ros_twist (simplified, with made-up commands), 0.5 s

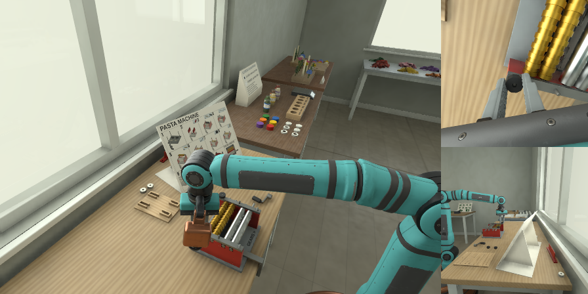R 615 100 112, 0 -1 -100, -87 -49 0, 23. Base. Camera 358 576 740, 34 -78 -53, -90 -43 6

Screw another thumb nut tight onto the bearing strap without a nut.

twist: {linear: {x: 0.000, y: 0.002, z: 0.000}, angular: {x: 0.00, y: -0.02, z: -2.02}}
gripper: {position: 0.000}
cmd_vel: {linear: {x: 0.000, y: 0.000}, angular: {z: 0.000}}
